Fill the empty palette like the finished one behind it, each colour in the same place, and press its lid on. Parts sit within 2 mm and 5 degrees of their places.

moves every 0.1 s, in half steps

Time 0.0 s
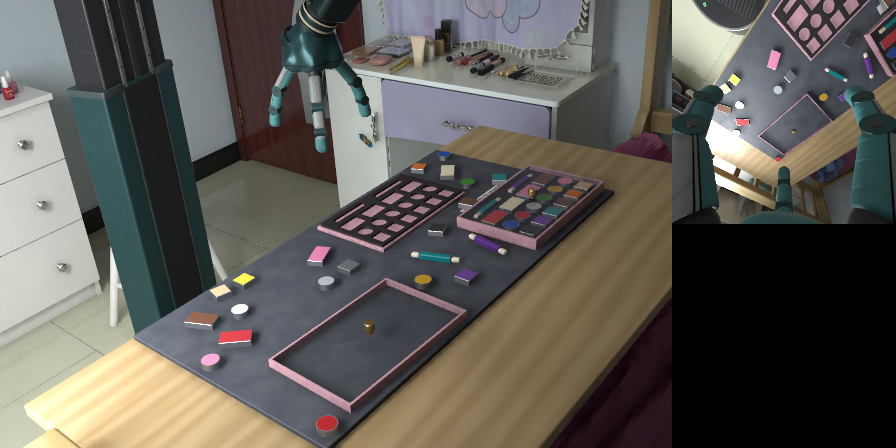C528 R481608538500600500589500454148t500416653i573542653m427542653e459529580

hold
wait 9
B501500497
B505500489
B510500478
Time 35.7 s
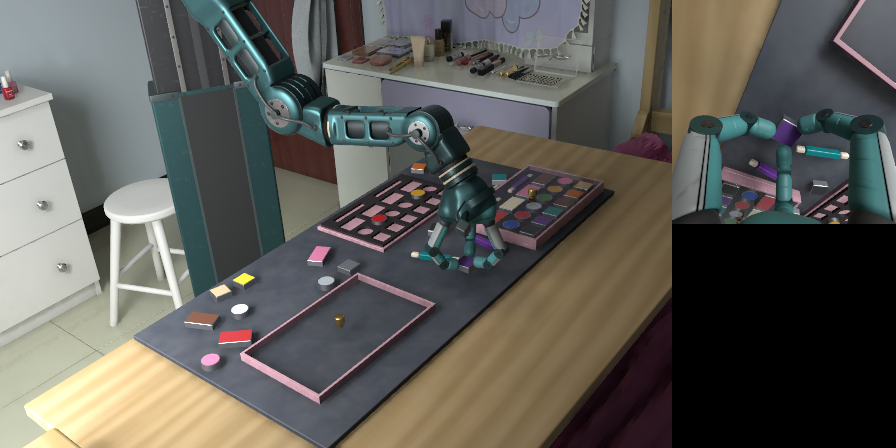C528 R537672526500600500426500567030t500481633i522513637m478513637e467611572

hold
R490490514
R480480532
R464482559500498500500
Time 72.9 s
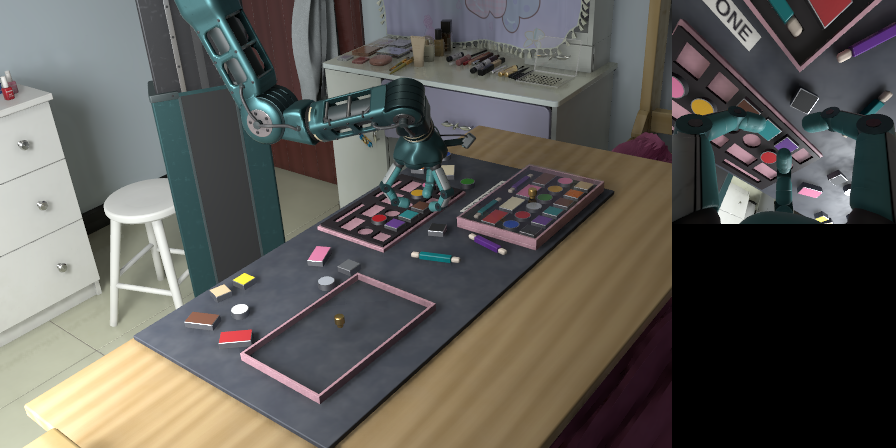C528 R523668574499600500462500407046t500469636i527515637m473515636e458618584

R535520470499492498500
R519524485499496498500
R507518496
hold
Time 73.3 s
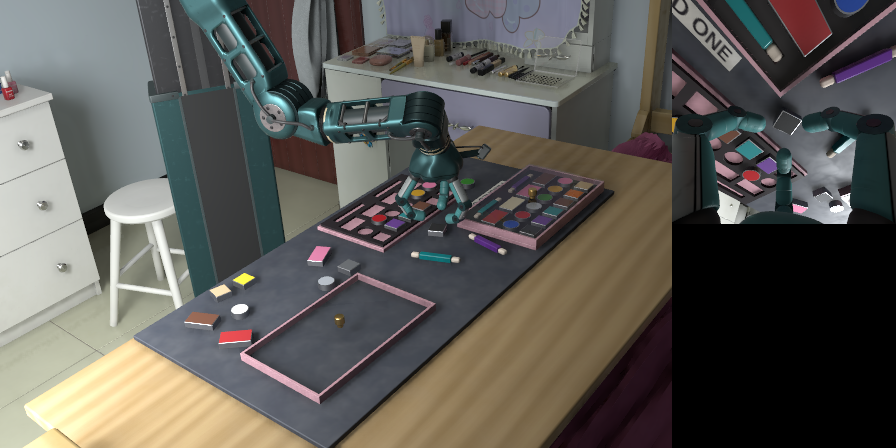C528 R529672570500600500466500406046t500468636i527516637m473515636e463616581

hold
hold
hold
hold
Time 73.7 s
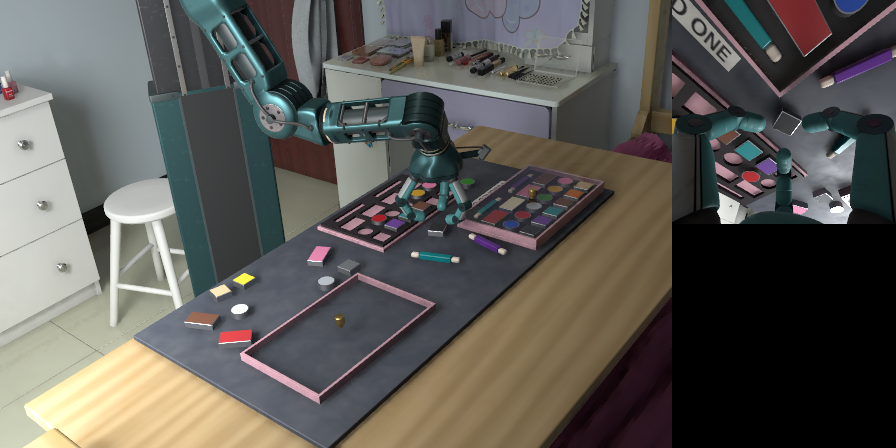C528 R529672570500600500465500406046t500468636i527516637m473515636e463616581

R499514498
R497528499t500502500i497498500m502499500
R499528498t500507500i495497500m504498500
R500520500t500510500m504498500
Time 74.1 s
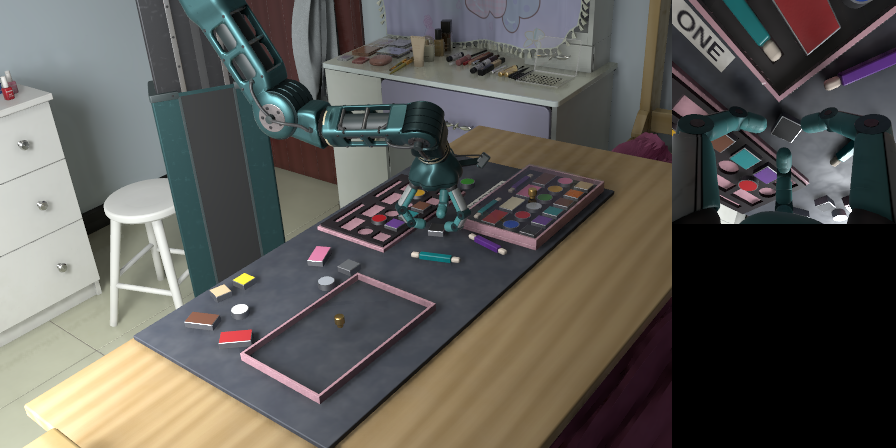C528 R528677569500600500466500406041t500471636i524514637m475515636e463616581

Rt500505500i495497500m504498500
R498502501t500503500i496497500m504498500
R500500500t500502500m504498500
R500500500500498500500t500499499i497499498m502499498
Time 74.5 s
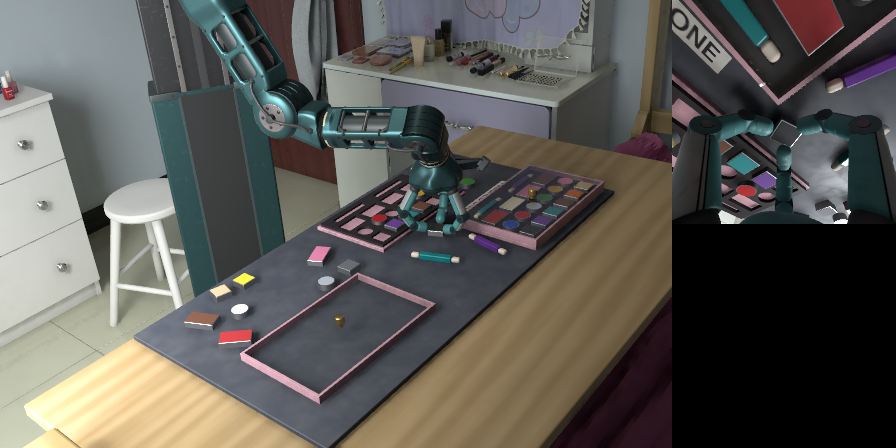C528 R528678569500600500465500406032t500478636i521512637m478513637e463616581

Rt500500498i494497496m505497496
R500502500t500503497i491495494m509495494
Ri491495494
hold
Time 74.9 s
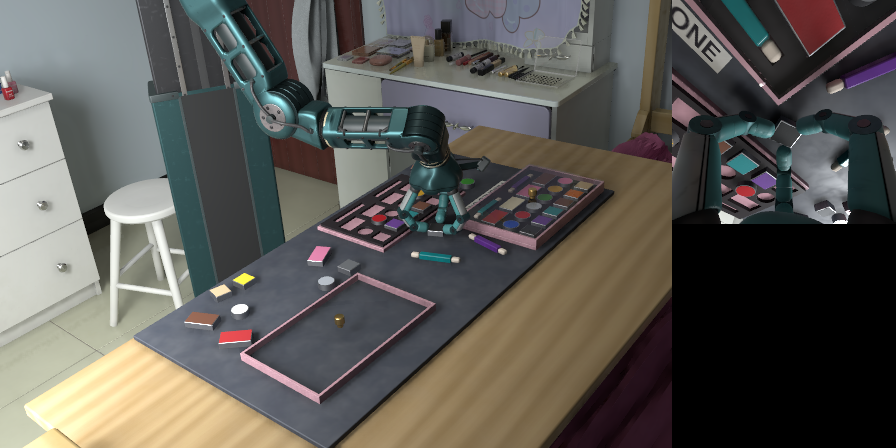C528 R528678569500600500466500406030t500480634i521512637m477513636e463616581

hold
R500498500
R500494500
R500486500
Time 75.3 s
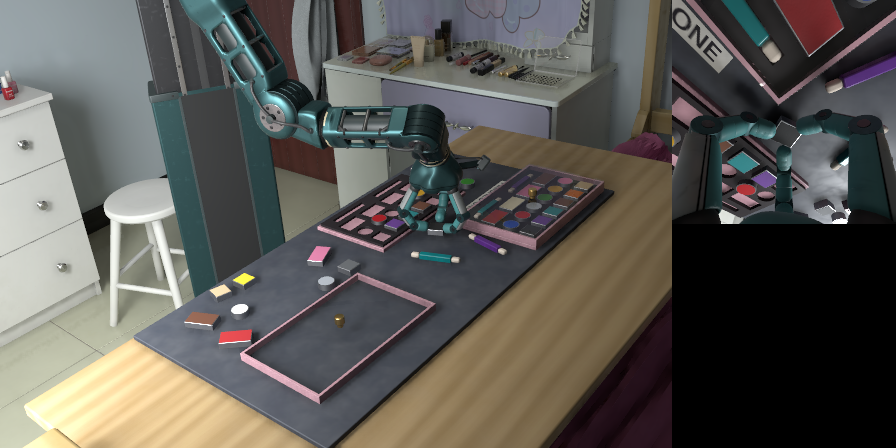C528 R528677569500600500466500406030t500481633i521512637m477513636e463616581

R500478500
R500474500
R500478500
R500486500
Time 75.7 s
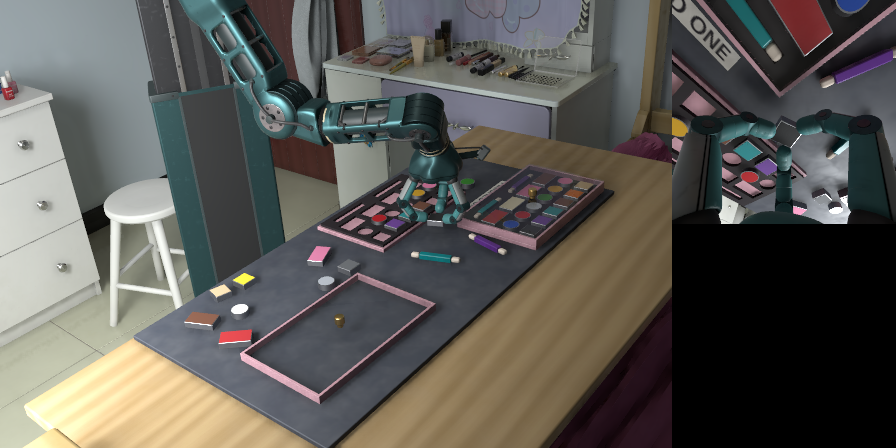C528 R528672569500600500466500406030t500481633i521512637m477513636e463616581

R500494500
R500498500
hold
hold
R483488496500506500500
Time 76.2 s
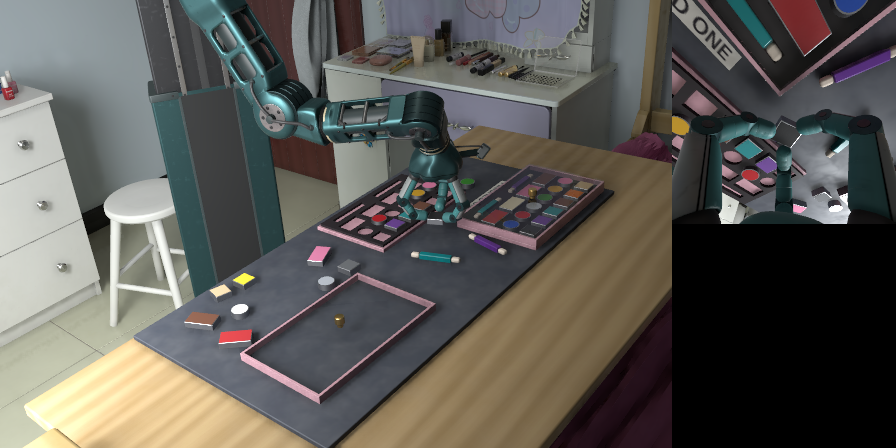C528 R528671569500600500466500406030t500481633i521512637m477513636e463616581

R462478493500516500500
R433482489500532500500
R409492485500542500500
R409506485500542500500
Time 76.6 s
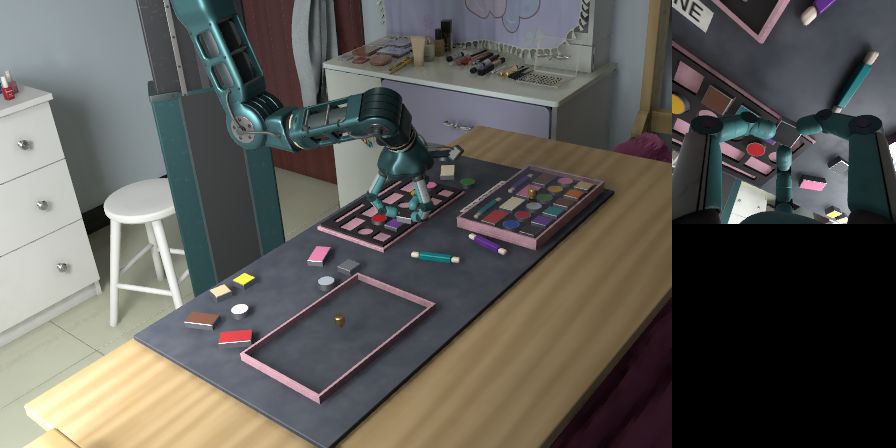C528 R512668567500600500443500418030t500481633i521512637m477513636e449621585

R423518488500534500500
R451526491498520501500
R475526495
R491518497
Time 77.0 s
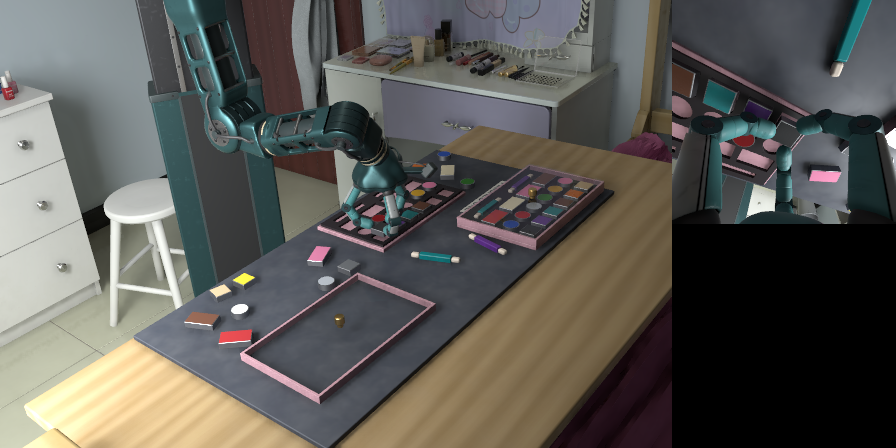C528 R503673565500600500433500426030t500481633i521512637m477513636e438624590

R499508498500500500500
hold
hold
hold
hold
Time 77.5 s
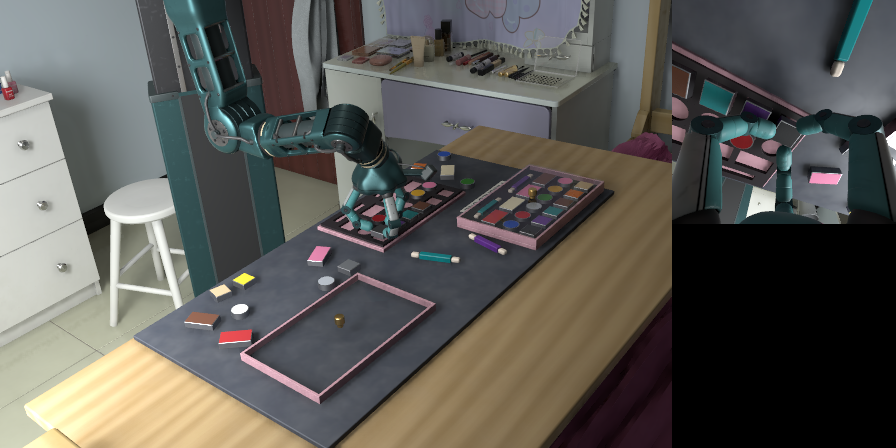C528 R503674565500600500433500426030t500481633i521512637m477513636e437624590

hold
R500502500
R498504501
R498506501
R498506501
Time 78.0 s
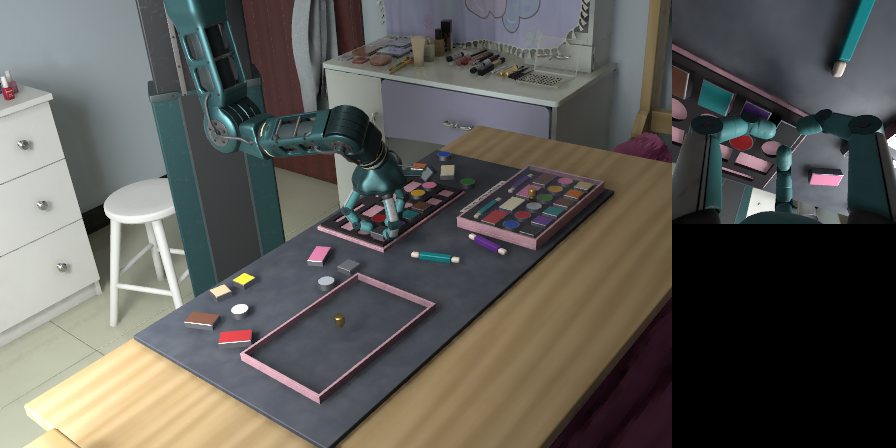C528 R503675565500600500433500426030t500481633i521512637m477513636e437624590

R500504500
hold
hold
hold
hold
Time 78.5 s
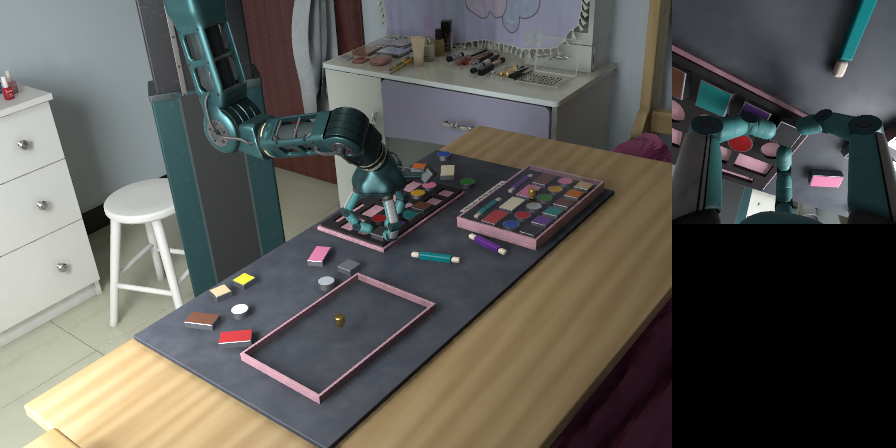C528 R502675565500600500433500426030t500481633i521512637m477513636e437624590

hold
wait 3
R500502500
hold
hold
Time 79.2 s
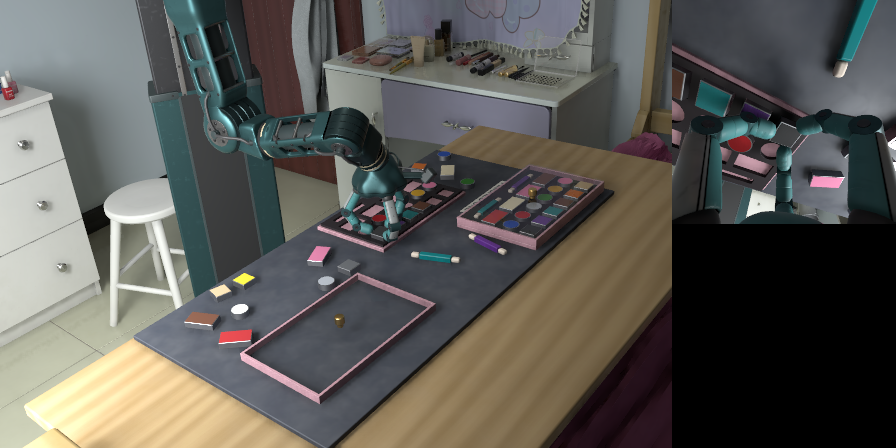C528 R502675565500600500433500426030t500481633i521512637m477513636e437624590

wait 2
Rt500499500i492495495m508495495
Rt500496501i497498497m504498497
Rt500492503i502501499m499500499
Rt500492503i504502500m498501500
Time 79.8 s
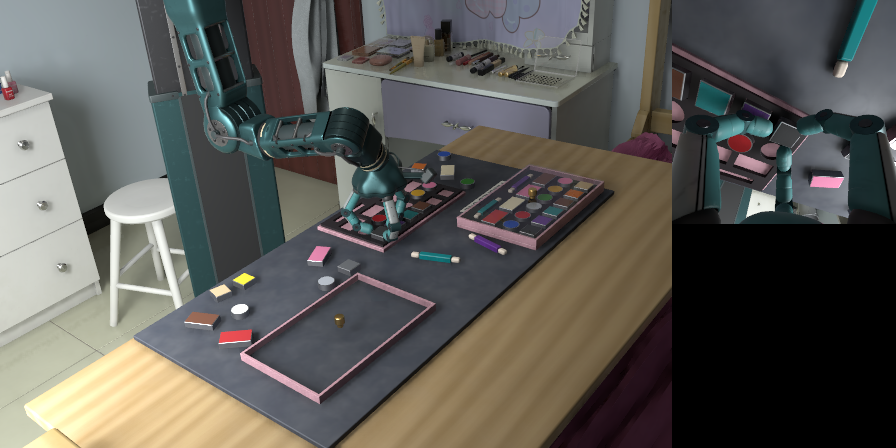C528 R502675565500600500433500426033t500477634i521512636m477513636e437624590

Rt500494502i504502500m497502500
Rt500495502m498501501
Rt500496502
Rt500496502
R500498500
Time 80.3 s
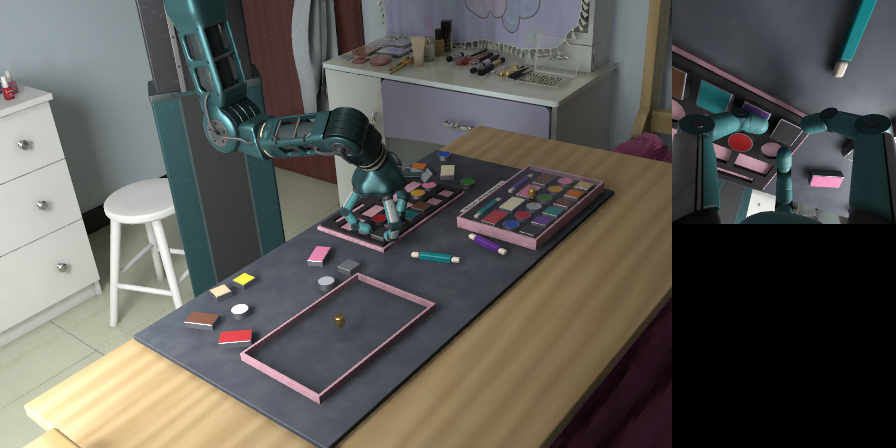C528 R503675565500600500433500426041t500471636i525515636m475515637e437624590

R500490500t500497502
R505480497500504500500t500505501i496498501m504498500
R514470489500510500500t500504498i498499499m503498498
R530470476500524500500t500506497i494497497m506497497
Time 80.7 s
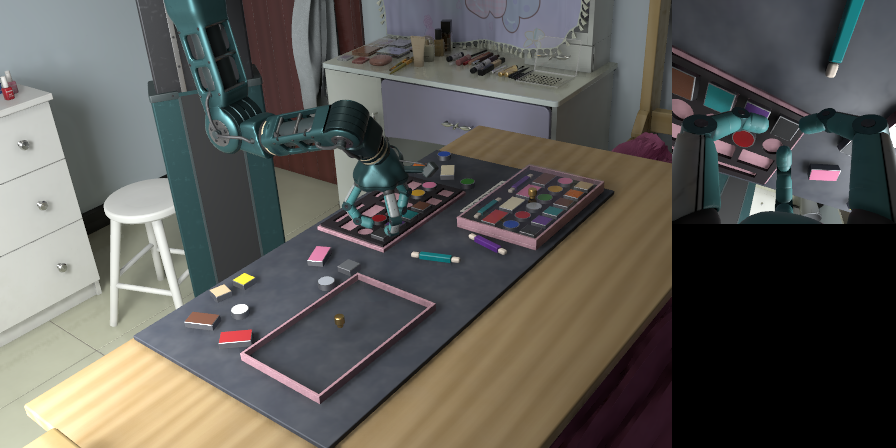C528 R504671564500600500431500428037t500473637i523513636m477513636e438624589

R544478462500544500500t500500499i499500500m500500501
R557488451500558500500t500501500i497498500m502499500
R563498447500562500500t500500501i500500501m500500501
R560506449500558500500t500501500i499499500m502499499
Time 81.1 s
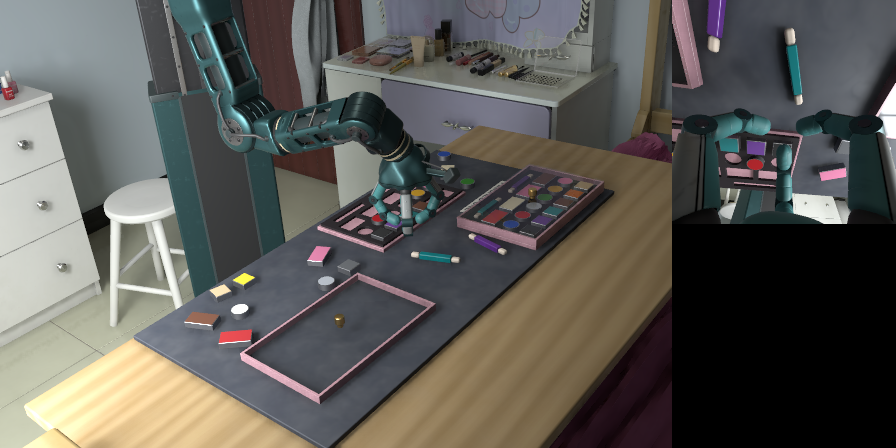C528 R516668554500600500408500461032t500474636i520512635m479512636e446622584

R553514453500550500500t500504499i495497498m505497498
R541522464499536498500t500501501i501500501m499500501
R524526478499518498500t500500501
R511520491
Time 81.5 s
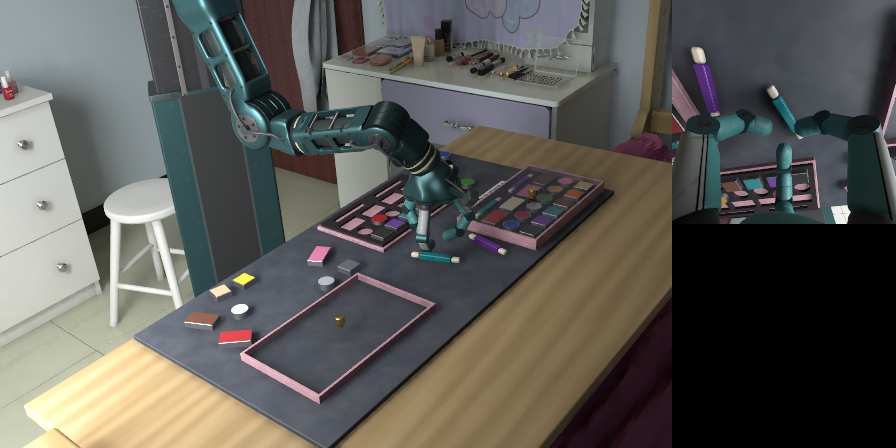C528 R525672546500600501401500487030t500476636i520511636m480511636e453619580

hold
R500502500497500499500
hold
R498500501500500500500
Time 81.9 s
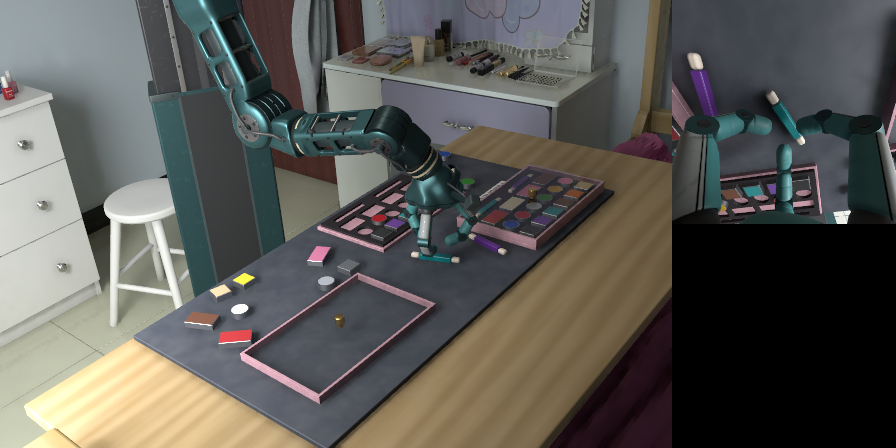C528 R525674546500600500401500488032t500476637i521512636m479512636e453619580

hold
hold
R500514500
R500526500
R500524500
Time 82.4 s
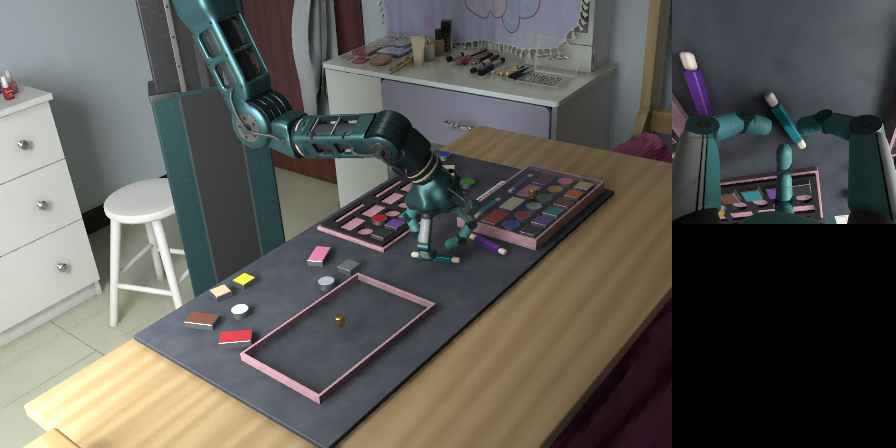C528 R525676546500600500401500487032t500476637i521512636m479512636e453619580

R500516500t500503500i498499500m502499500
R500510500t500505500i496498500m504497500
Rt500505500i496498500
Rt500504500i496498500m504497500
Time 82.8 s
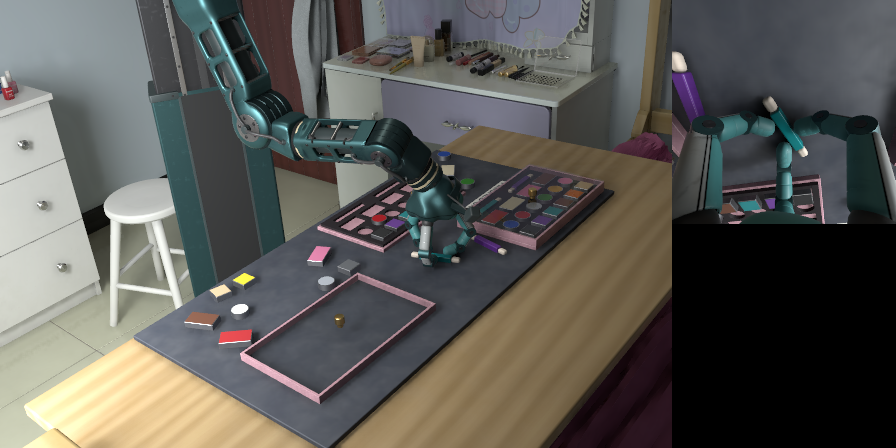C528 R525679546500600500401500487024t500480636i518510636m482510637e453619580

R500500500t500503500i496498500m504497500
Rt500503500i496498500m504497500
Rt500499500i499500500m501500500
Rt500500499i497498498m502499498
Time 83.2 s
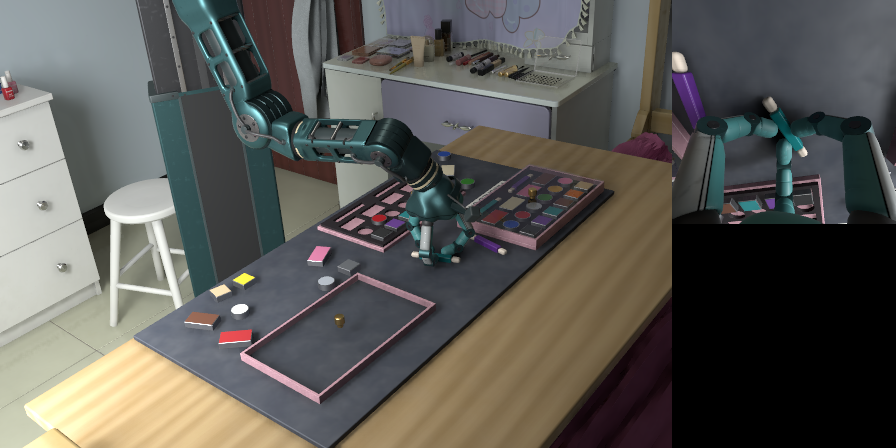C528 R525679546500600500401500487018t500483637i515509637m486508637e453619580

Rt500502497i495497496m505497496
Rt500504497i493496495m506496495
hold
hold
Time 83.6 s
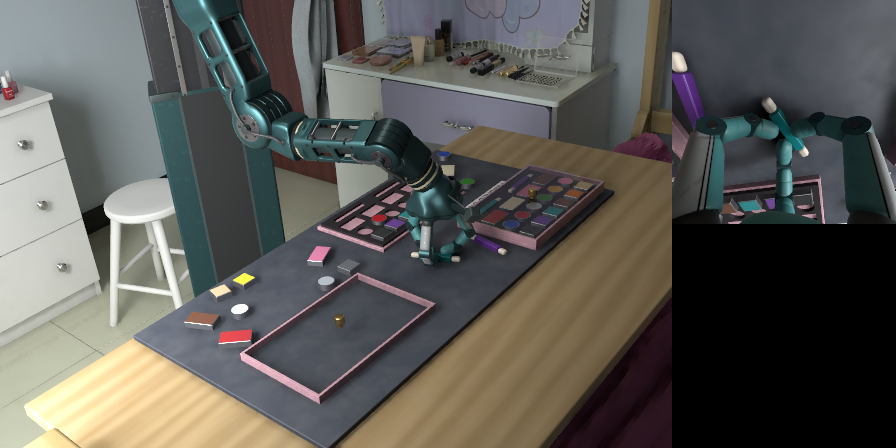C528 R525679546500600500401500487016t500484635i515509636m487507635e453619580

hold
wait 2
R500494500
R500486500
R500478500
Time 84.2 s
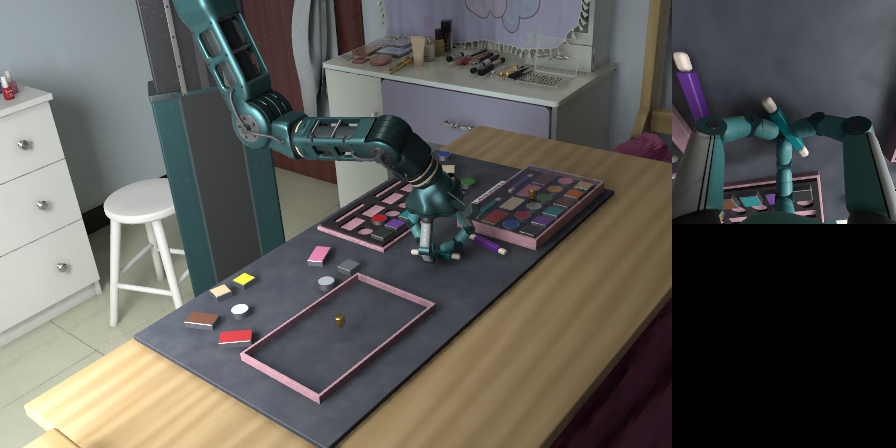C528 R525677546500600500401500488016t500484635i515509636m487507635e453619580

R500474500
R500478500
R500486500
R500492500
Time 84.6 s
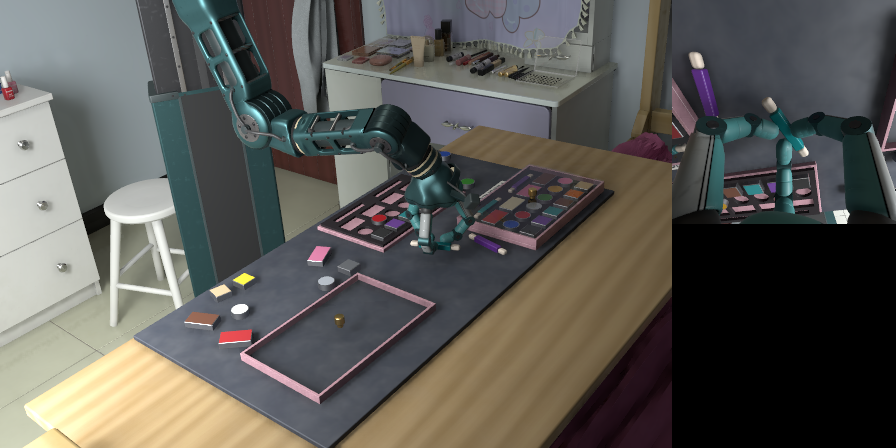C528 R525673546500600500401500487016t500484635i515509636m487507635e453619580

hold
hold
hold
R490492514500492500500
R476484530500482500500
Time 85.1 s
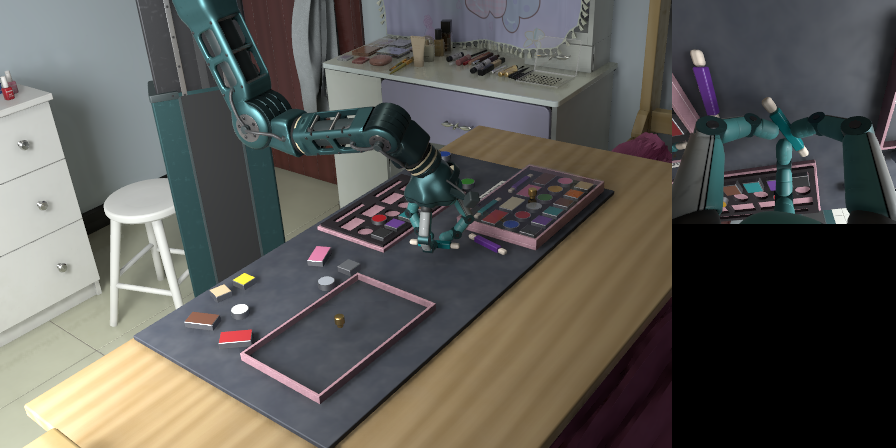C528 R525672546500600500401500487016t500484635i515509636m487507635e452620581

R458484549500466500500
R444486565500448500500
R436492575500438500500
R434496579500432500500
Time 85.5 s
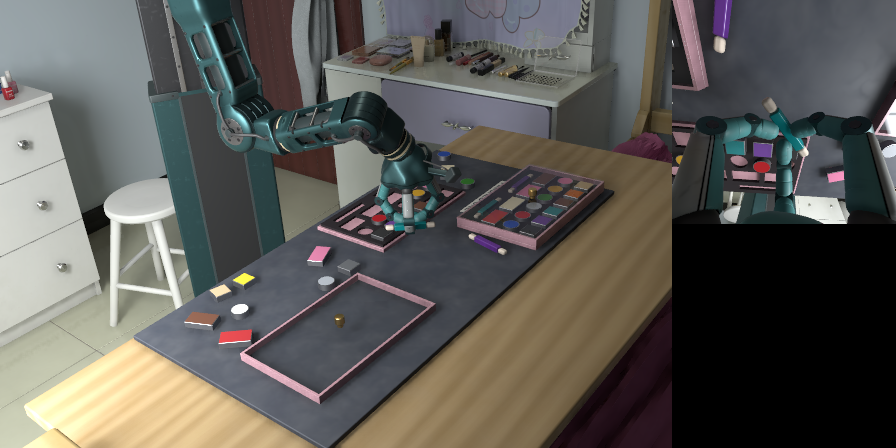C528 R515669558500600499410500457016t500484635i515509636m487507635e443623587

R434500581501430502500
R432504582501430502500
R430508583501430502500
R431510581503434501500
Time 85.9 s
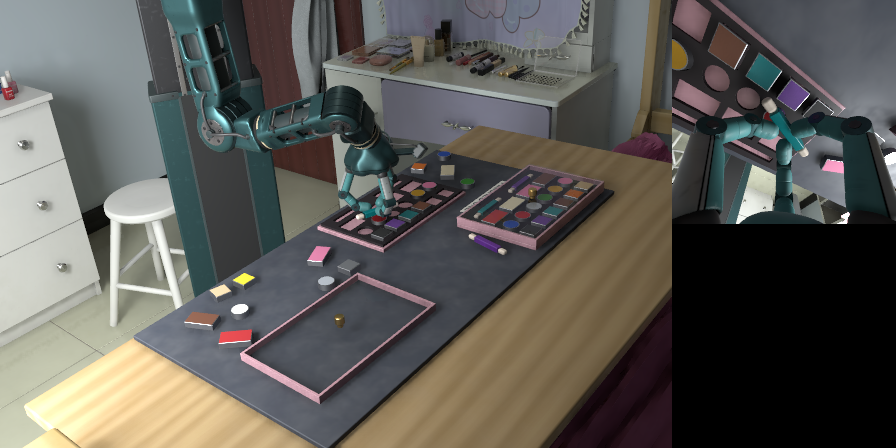C528 R498670578501600499449499414016t500484635i515509636m487507635e432625595

R439514571501448502500
R450518559501462502500
R467520541502478503500
R481520522
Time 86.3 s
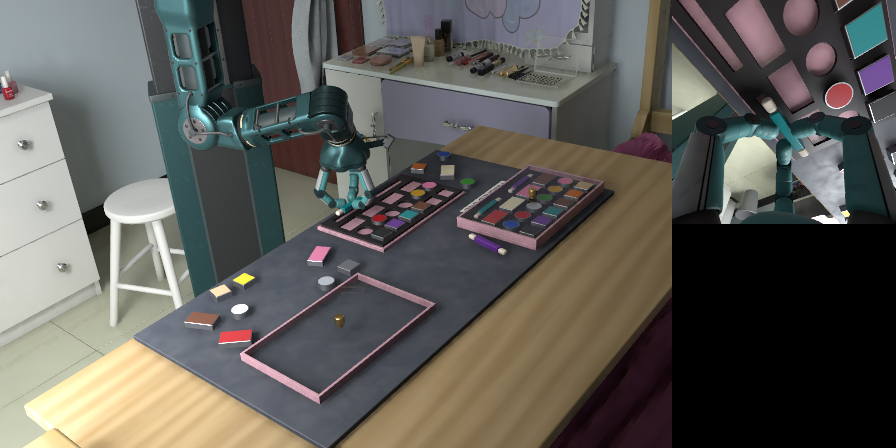C528 R487673591500600499477500403016t500484635i515509636m487507635e423625599

R492516510
hold
R502502499
hold
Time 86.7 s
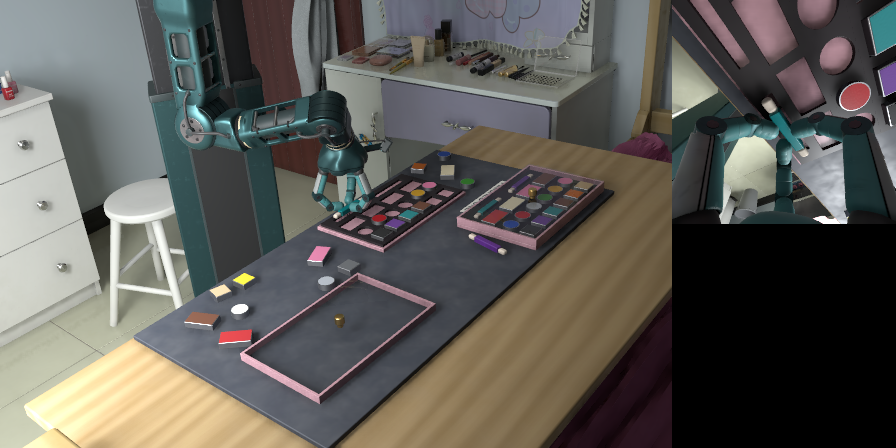C528 R486675592500600500478500403016t500484635i515509636m487507635e421625599

hold
R500500500
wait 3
R499502498499498498500
R499506498
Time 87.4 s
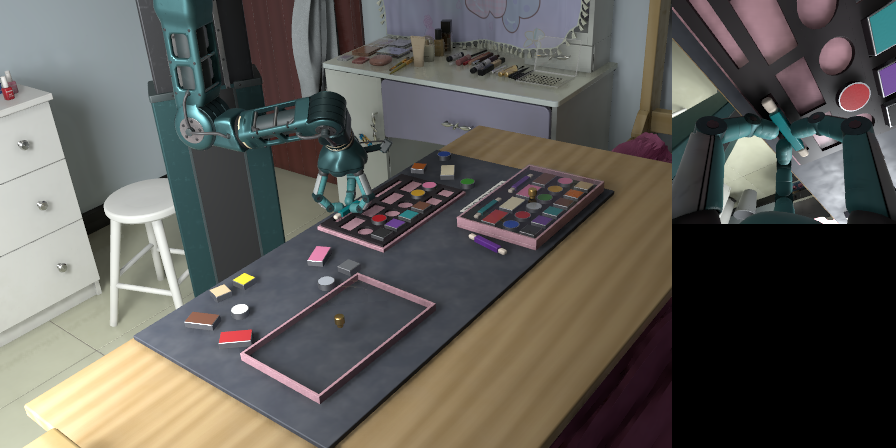C528 R486676592501600500478500402016t500484635i515509636m487507635e421625600

R500508500
hold
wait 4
Ri494497496m504498497
Rt500499500i497499498m501500499
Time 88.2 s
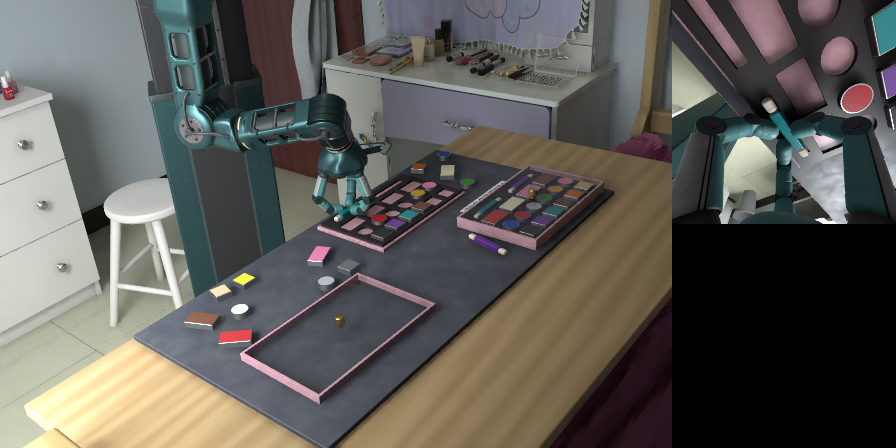C528 R486676592501600500478500402016t500484635i515509636m487507635e421625600

Rt500497502i501500500m497502501
Rt500496502i502501501m496502501
Ri502501501m496502502
Rt500498501m497502501
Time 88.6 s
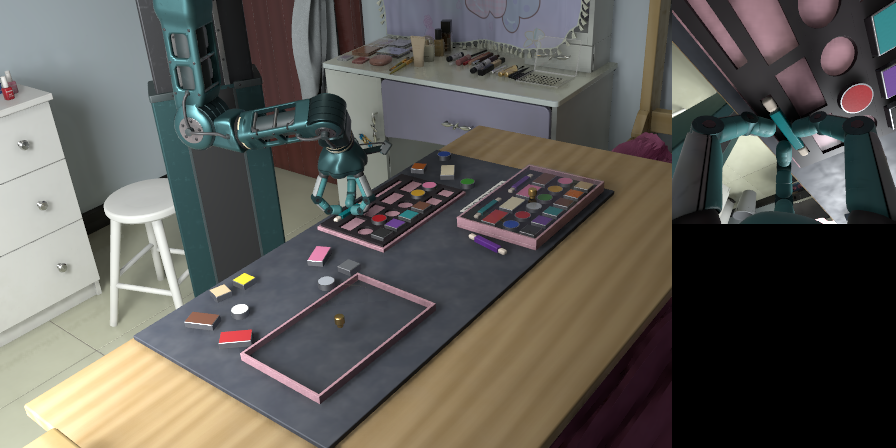C528 R486676592501600500478500402022t500480636i517510637m483510637e421625600

R500498500m499501500
R500494500
R500490500
R500484500
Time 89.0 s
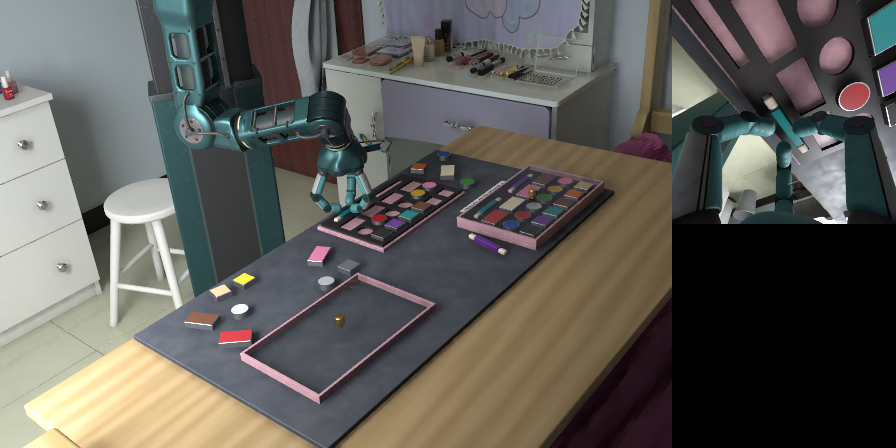C528 R486675592501600500478500402024t500480637i517510637m483510636e421625600

R494480494500502500500t500495500i505503500m496503500
R485478484501508502500t500489500i510506500m491505500
R471478466501520502500t500489500i510506500m490506500
R452480445500536500500m493504500
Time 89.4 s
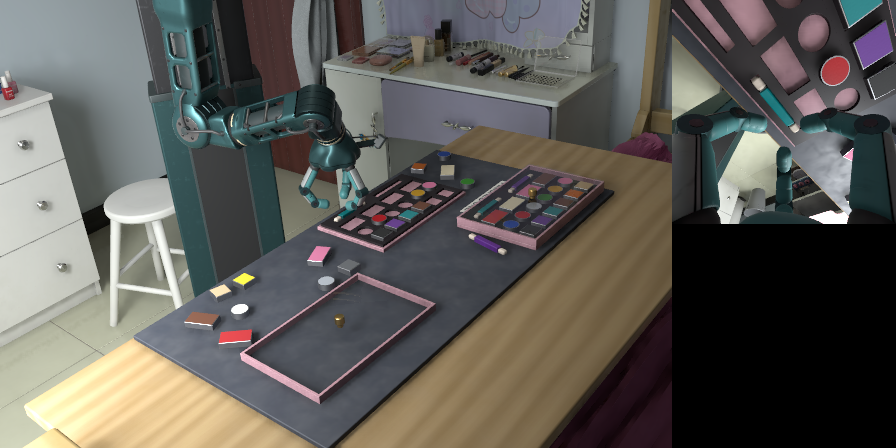C528 R481670587500600500467500405044t500469637i526515637m474515636e420625601

R438484430500552500500
R431488423500562500500
R429492420498566501500
R428496418498566501500
